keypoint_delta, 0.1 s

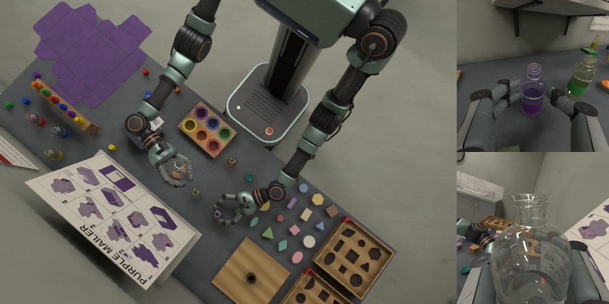R -133 1018 80, 65 4 -76, -70 -36 -62, 11, tips 0 -18 143, 12 10 143, -12 9 142. L -29 1246 -24, -89 27 -35, -37 0 93, 35, tips 0 26 146, 12 -25 147, -12 -26 147. Base. Camera 1303, 0 99 17, 100 0 0

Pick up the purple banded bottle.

R500499500492497493507505506t500516494i500490497m500496499 L500500500506500484494500516t500482493i500514495m500513496 B500500500
